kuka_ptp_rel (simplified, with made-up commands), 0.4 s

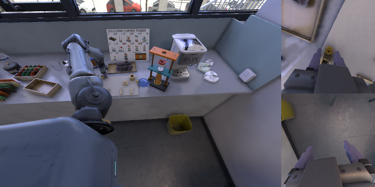R joints 17 0 3 83 -5 -100 3, 530 -256 947, 0 0 -100, 0 -100 0, 94. L joints 63 112 -132 60 -25 32 66, -76 851 1019, -1 10 -100, 15 -98 -10, 41. Torso joints 594. Base. Head 81 55. Camera 172 71 1717, 9 57 -82, 99 -16 0

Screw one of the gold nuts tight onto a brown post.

L: PTP_REL {A1 1.32, A2 -0.83, A3 -1.89, A4 -0.63, A5 0.49, A6 -0.19, A7 0.42}
